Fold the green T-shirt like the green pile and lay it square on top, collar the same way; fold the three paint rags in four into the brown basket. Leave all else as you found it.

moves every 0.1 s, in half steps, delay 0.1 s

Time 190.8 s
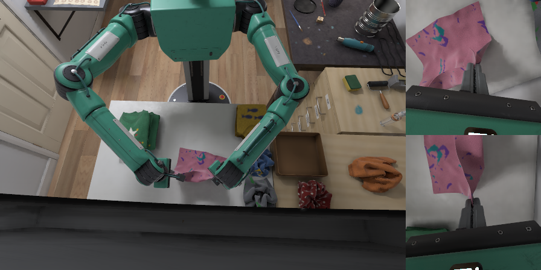C568 R466713290518597514497515401002e398627349 L515715288489598516568519429002e578650353

hold
R499498502
hold
R501498503
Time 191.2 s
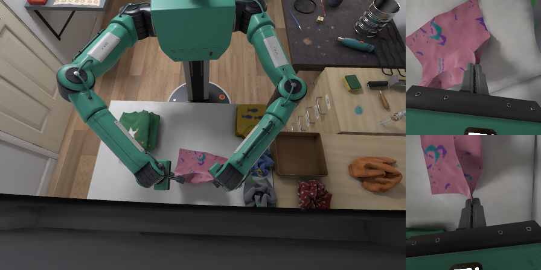C568 R466714288518597514497515401002e398628348 L515716287489598515568519429002e577650352

R503498510495500502500 L502500505497500501500
R503500519488502502500 L503500510494502500500
R501502529484504502500 L505502513489502500500
R501506535481504503500 L507502516487502499500
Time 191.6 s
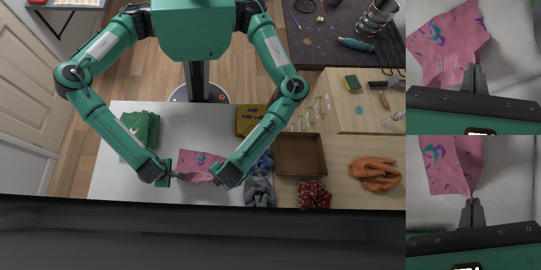C568 R466714290518598508495509401002e397626349 L515716287489599512567516428002e579650353

R503508536479504504500e476488512 L508506516487504499500e527492509
R505510535479502504500e472502510 L508508518487504499500
R505512535480504502500e475508507 L507510520487504499500
R505512535480504502500e487498505 L506512522490504498500
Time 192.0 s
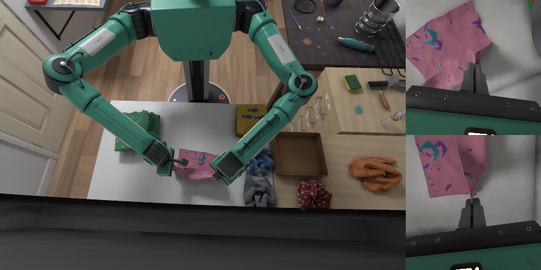C568 R467716298515599493493494400002e391622352 L517718291490599503566509425002e586648355

R505514535481504503500e490500504 L505512524494504498500
R506516533483504504500e488512502 L507516525496504498500
R504520532484504502500e487524499 L507520525496504498500
R505520530484504502500e490526498 L507520525497504497500
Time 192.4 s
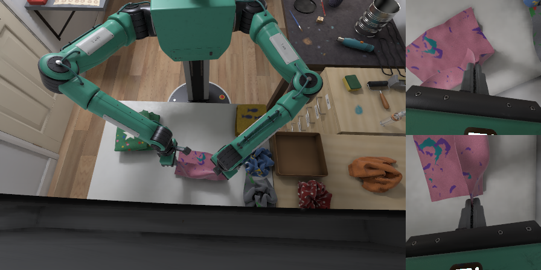C568 R468720305512597479490480402002e388623354 L518721295491600498564504423002e591648357

R503520529481506503500e497520497 L507520525495504496500
R503522529481506503500 L505520524495506496500
R503524529483504504500 L506520522
R504524528483504504500e508528490 L504522521499504497500
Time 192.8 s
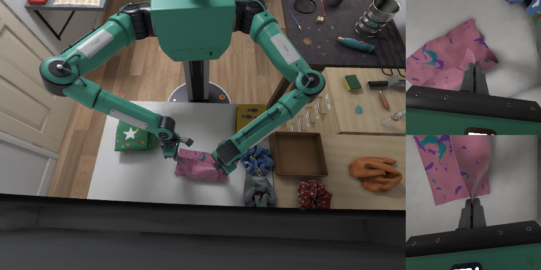C568 R469725311509594466487468406002e386626354 L519726300494600496561500421002e594649358

R504524528483506504500e502546490 L505522519
R502524527484506502500e504546491 L505522519499504497500
R503524525484504502500 L503522519
R503526525483504504500 L502524520499504497500
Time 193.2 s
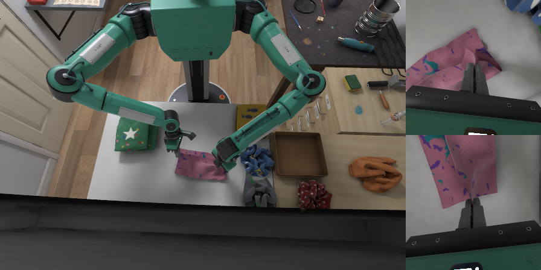C568 R469731317505589454484455412002e387634352 L520732304496600495559499419002e596652359

R503528525484504502500 L503526519500504496500
R504528523485504500500 L504526517500502494500
R503522519487502499500 L501522513500502496500
R501514513491502501500 L500516511500502496500
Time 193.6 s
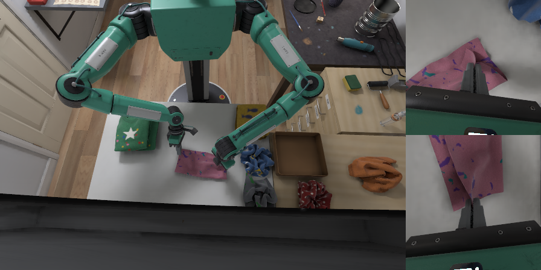C568 R470737321503584445482447417002e389640350 L521737307499600495557497418002e595653359

R500506506 L501508507
hold
hold
R501498503
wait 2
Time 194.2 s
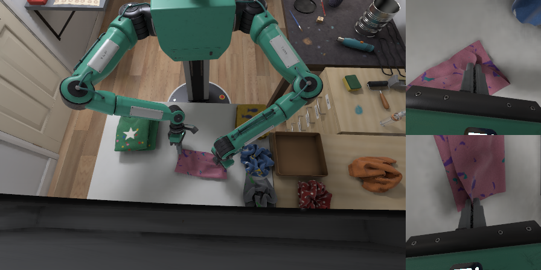C568 R470738322503582443482444419002e390643349 L521739308500600495557496418002e595654359

R497500501
hold
hold
R499498502
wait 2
R502498505 L502500505
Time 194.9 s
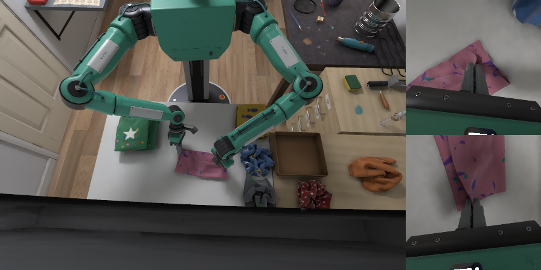C568 R470738322503582443482444419002e390643350 L521739308500600495557496418002e595654359

R503498510 L504500506
R504500512 L506500507
R504500510 L503500508499500502500
hold
